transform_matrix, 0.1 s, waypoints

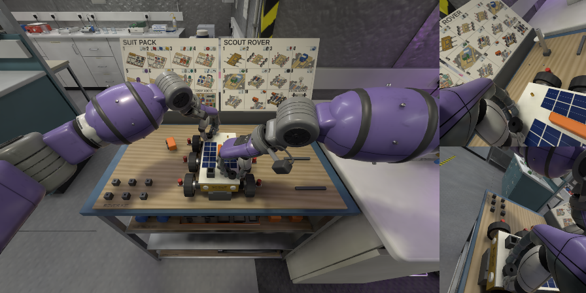R 428 -36 958, 0 -1 -100, 41 91 -1, 18, tips 15 30 124, 23 64 125, 6 63 125, -10 42 57. L 597 38 957, -1 1 -100, -83 56 1, 29, tips 15 -25 124, 24 -68 125, 7 -69 125, -10 -41 61. Base. Head 0 45. Camera 166 0 1322, 71 0 -70, 0 -100 0
right matrix: -0.913 0.407 0.001 0.428 0.407 0.913 -0.009 -0.036 -0.005 -0.007 -1.000 0.958; gripper: 0.018; thumb: 0.015 0.030 0.124; index: 0.023 0.064 0.125; middle: 0.006 0.063 0.125; ring: -0.010 0.042 0.057
left matrix: -0.559 -0.829 -0.007 0.597 -0.829 0.559 0.006 0.038 -0.001 0.009 -1.000 0.957; gripper: 0.029; thumb: 0.015 -0.025 0.124; index: 0.024 -0.068 0.125; middle: 0.007 -0.069 0.125; ring: -0.010 -0.041 0.061
base: 0.000 0.000 0.000
head: 0.001 0.780

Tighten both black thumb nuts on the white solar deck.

right matrix: -0.414 0.910 -0.007 0.429 0.910 0.413 -0.007 -0.036 -0.003 -0.009 -1.000 0.958; gripper: 0.004; thumb: 0.016 0.039 0.122; index: 0.022 0.058 0.124; middle: 0.006 0.059 0.124; ring: -0.010 0.042 0.056
left matrix: 0.022 -1.000 -0.008 0.597 -1.000 -0.022 -0.002 0.037 0.002 0.008 -1.000 0.957; thumb: 0.015 -0.024 0.124; index: 0.024 -0.069 0.125; ring: -0.010 -0.040 0.066
head: 0.008 0.780
